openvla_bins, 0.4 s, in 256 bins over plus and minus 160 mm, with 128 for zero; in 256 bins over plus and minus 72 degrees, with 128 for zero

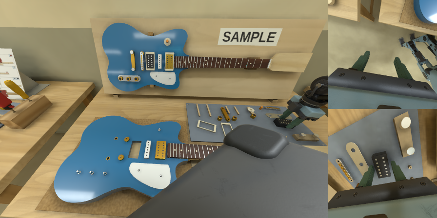R 610 62 543, 1 71 70, -20 69 -69, 48. L -465 258 129, 0 71 70, 100 5 -5, 70. Base. Head -32 45. Camera 1305, 0 -71 -71

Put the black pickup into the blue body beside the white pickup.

128 128 128 128 129 129 65 128 128 128 128 128 128 160 128 128 128 128 128
